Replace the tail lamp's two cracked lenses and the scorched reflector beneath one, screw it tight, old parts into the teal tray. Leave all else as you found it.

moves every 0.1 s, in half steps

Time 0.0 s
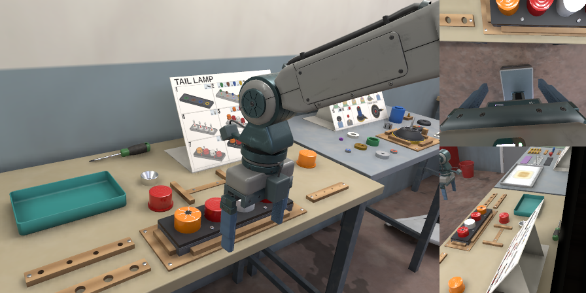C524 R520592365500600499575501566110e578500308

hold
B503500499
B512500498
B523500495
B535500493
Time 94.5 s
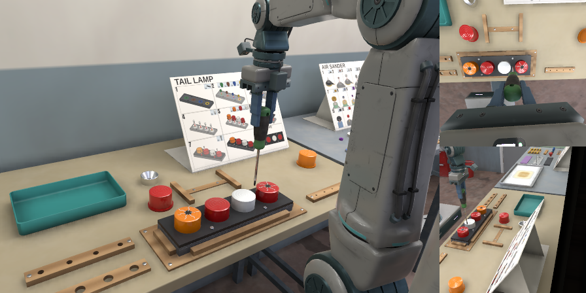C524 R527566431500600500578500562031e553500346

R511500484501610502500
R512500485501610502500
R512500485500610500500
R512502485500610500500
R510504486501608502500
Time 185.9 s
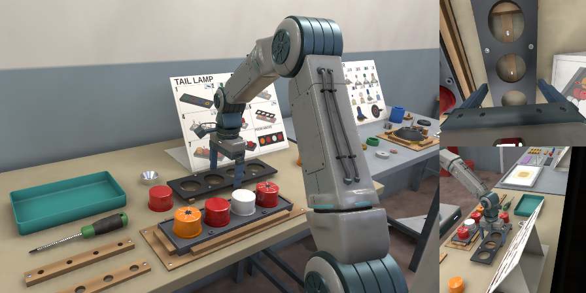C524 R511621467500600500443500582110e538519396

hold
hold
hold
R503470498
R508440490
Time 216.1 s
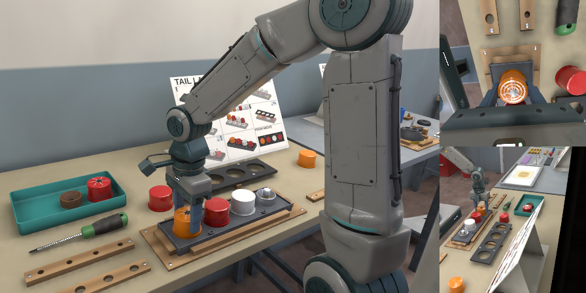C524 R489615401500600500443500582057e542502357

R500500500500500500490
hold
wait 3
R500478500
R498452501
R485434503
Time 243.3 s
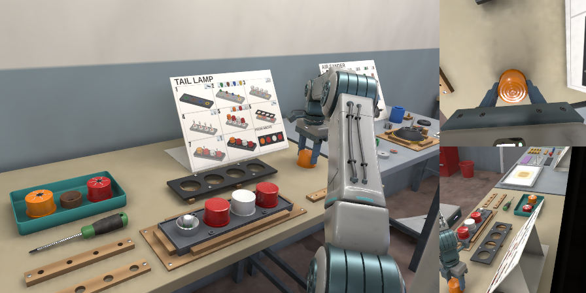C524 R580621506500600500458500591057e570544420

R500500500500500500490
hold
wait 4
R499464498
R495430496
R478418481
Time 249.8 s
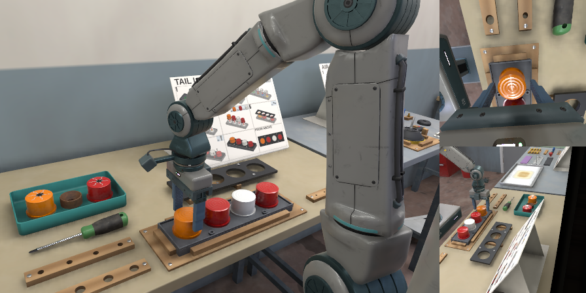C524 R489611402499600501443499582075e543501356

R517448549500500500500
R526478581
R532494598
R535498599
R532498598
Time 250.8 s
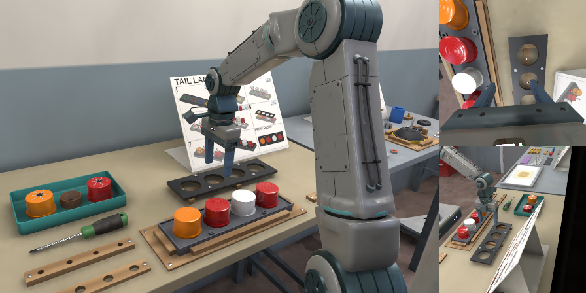C524 R506605451499600500443500582075e543508379

R529500589
R527502578
R519510555
R512518533
R504514514
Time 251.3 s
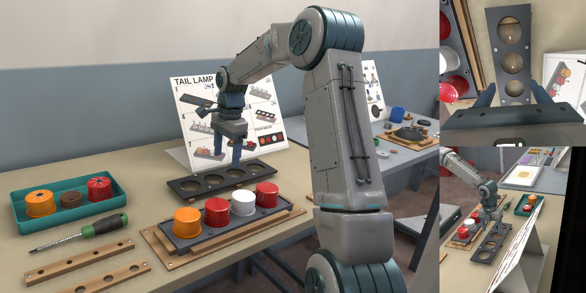C524 R511608467499600500443500582075e544515392

hold
hold
hold
hold
hold
R500504500500500500535
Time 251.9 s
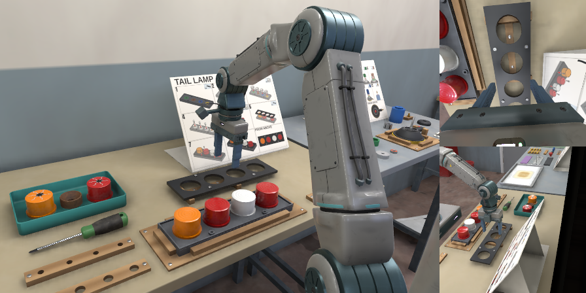C524 R511608467499600500443499582077e544515392

R498510501
R498516501
R500520500
R500524500
R501528502
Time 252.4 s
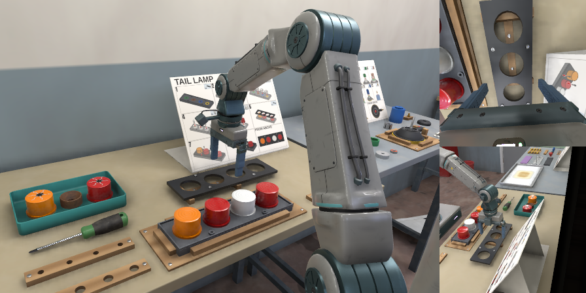C524 R511613467499600500443499582110e543516394

R501532502
R500534500
R500530500
R500524500
R500514500
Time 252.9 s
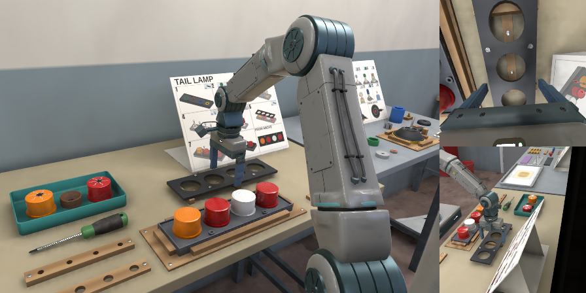C524 R511621467499600500443499582110e543518397

hold
hold
hold
R500498500499502498460
R500498500499502498460
R500500500500500500460
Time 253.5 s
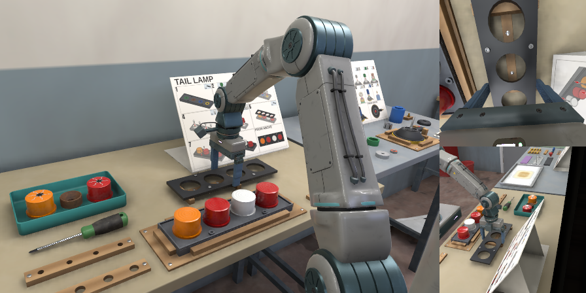C524 R511621467500600500443500582100e542519397

R500500500500500500490
R500500500500500500490
R500500500500500500490
hold
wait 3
R502478499
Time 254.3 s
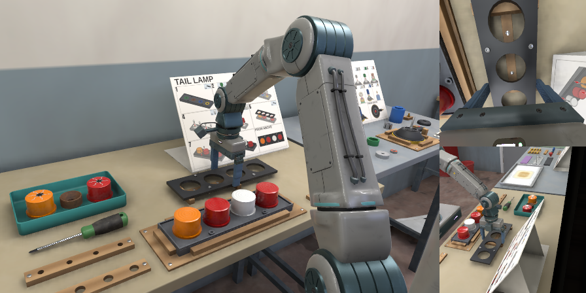C524 R511621467500600500443500582100e542519397

R500456496
R491438482
R483430466
R477438453
R476452451500498500500
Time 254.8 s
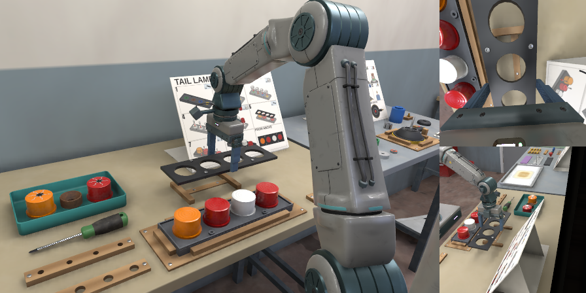C524 R507605459500600500443500582100e543512388

R477472457
R482484464
R491494479
R498496494
hold
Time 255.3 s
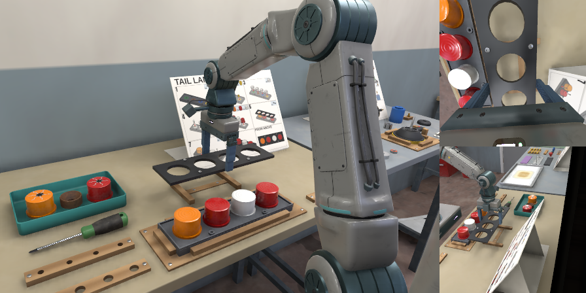C524 R504602453500600500443500582100e543509381

hold
hold
R508500471
R514502441
R518500424
R519500423
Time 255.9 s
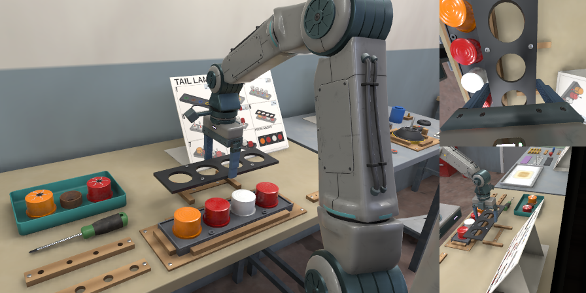C524 R506603445500600501443499582100e545506373

R521502425
R521502425
R518502429
R517502434
R513504446
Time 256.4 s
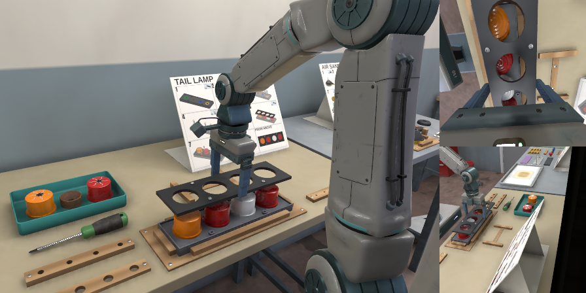C524 R512604423500600501443499582100e548501356

R509510463
R505516482
R501518494
R500510500
R500504500
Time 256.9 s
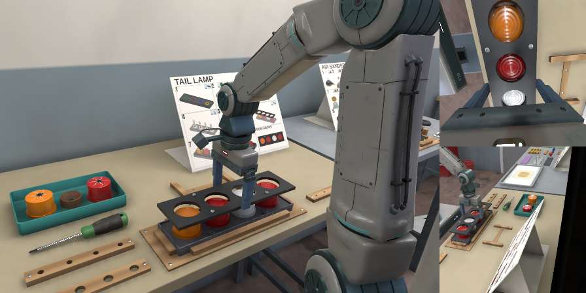C524 R513607418500600500443500582100e549500354

hold
hold
hold
R500502500
R500508500
R500510500
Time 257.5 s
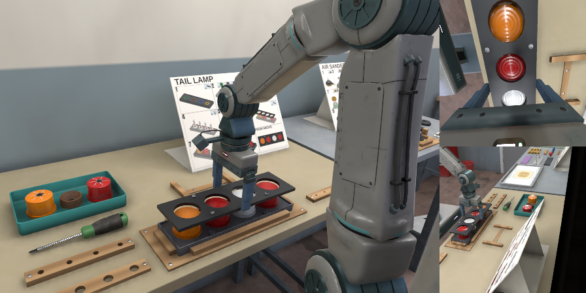C524 R513609418500600500443500582100e548501354

R500510500
R500510500
R500510500
R500510500
R500510500
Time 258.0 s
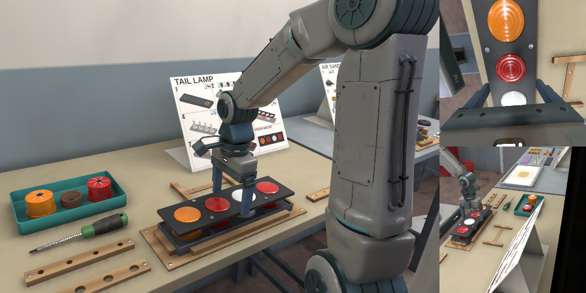C524 R513612418500600500443500582100e548501356

R500510500
R500510500
R502510499
R502510499
R500510500
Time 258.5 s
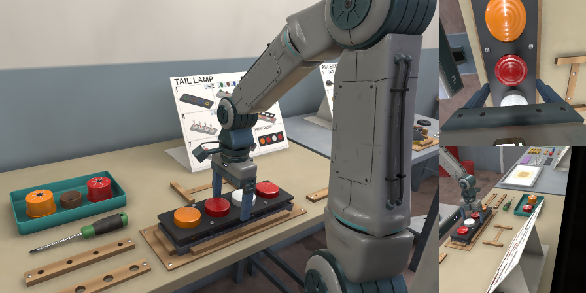C524 R513615418500600500443500582100e547501358

R498510501
R500510500
R500510500
R500508500
R500506500
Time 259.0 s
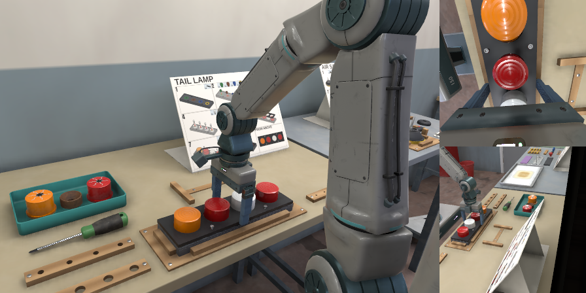C524 R513618418500600500443500582100e547502360

hold
hold
R500500500500500500510
hold
hold
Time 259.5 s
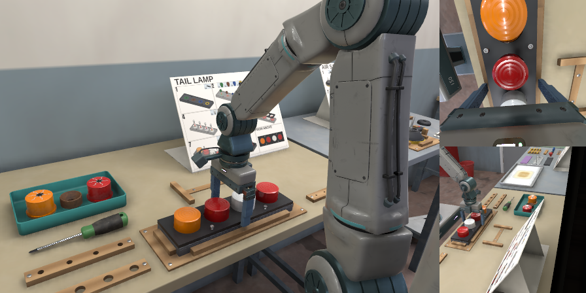C524 R513618418500600500443500582110e547502361

hold
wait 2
R500468500
R492438498498500501500
R462438493496500505500
R430460491494500509500
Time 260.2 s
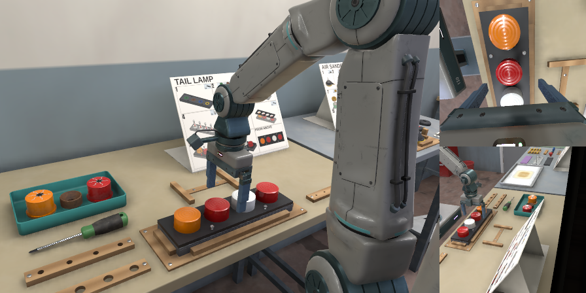C524 R507607417498600498443500582110e548501355

R407482489493500512500
R399494487491500513500
R398498485490500514500
R399498487490500514500
R398498485491500515500
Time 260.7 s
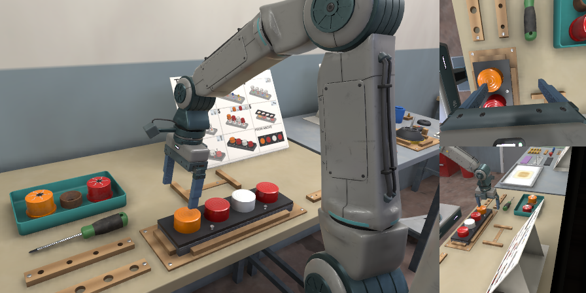C524 R480605414486599490443500582110e542503364

R396500486491500515500
R396498486491500513500
R400498488491500513500
R409500488491500513500
R421502489493500512500
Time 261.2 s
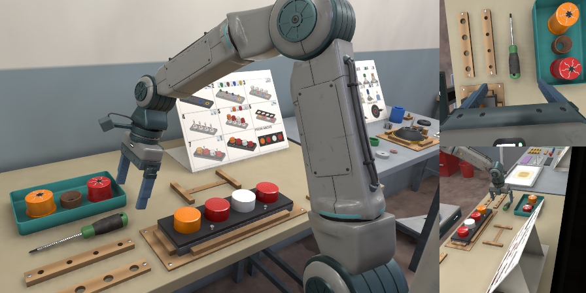C524 R456605411476596483443500582110e533508375

R448512493497500509500
R472522497497500507500
R489516498
hold
hold
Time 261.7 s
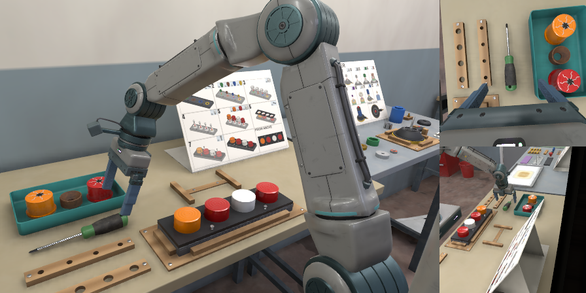C524 R448608409472594481443500582110e530511379

hold
R497518495488500518460
R495534489476500532460
R498542489473500536463
R497540488477500534500e543536577
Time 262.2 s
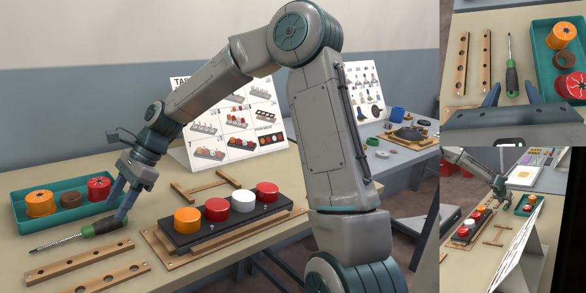C524 R447615407453582467443500582052e534514388

R496538491485500521500e530534564
R499536498492500510500e509526540
R498532497e497518521
R499524498e497512514
R500512500
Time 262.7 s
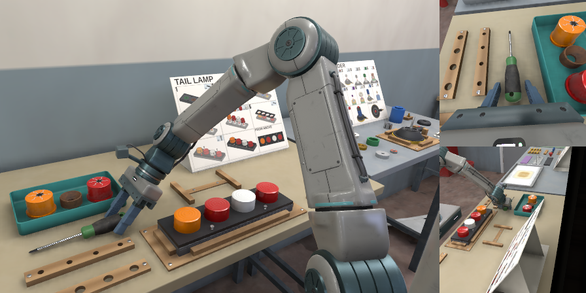C524 R446623406447576463443500582052e537521398

hold
hold
hold
R501500502500500500460
R500500500500500500460
R500500500500500500460
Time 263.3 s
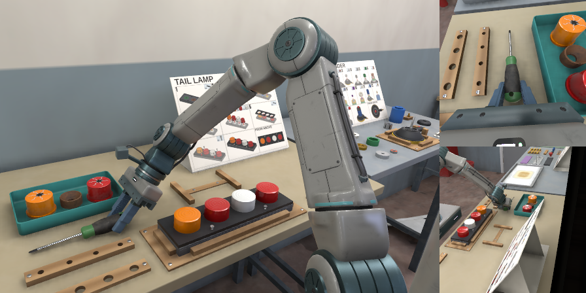C524 R446623406447576463443500582033e537521399

R500500500500500500490
R500500500500500500490
R500500500500500500490
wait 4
R503464501
R508432505502500499500
R529424522506500494500
R551438543509500487500
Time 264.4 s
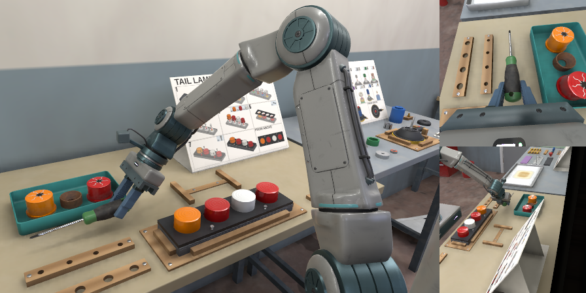C524 R449613408449578465443499582033e540515391

R570450557509500485500
R581462562511500484500
R583468566512500482500
R583468566512500482500
R583466566512500482500
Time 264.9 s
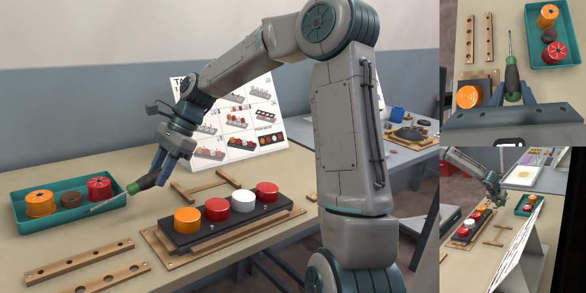C524 R470602425462588474443500582033e545509382

R581466567514500481500
R583468566515502479500
R584468567515502476500
R584468567517500475500
R584468567519500474500
